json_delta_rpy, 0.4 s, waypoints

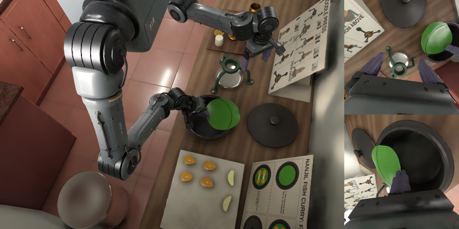R 235 -51 100, 48 21 -85, -78 -34 -53, 2. L 390 157 242, 0 -12 -99, -72 -69 8, 94. Base. Camera 337 -529 1120, -22 39 -90, 95 28 -11

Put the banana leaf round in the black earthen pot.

{"right": {"position": {"x": -39.7, "y": -18.2, "z": -47.2}, "rotation": {"roll": -4.9, "pitch": 10.4, "yaw": 0.0}, "grip": 0.01}, "left": {"position": {"x": 0.2, "y": -0.4, "z": 0.1}}, "base": {"forward": -0.2, "left": -0.1, "turn_left": 0.0}}
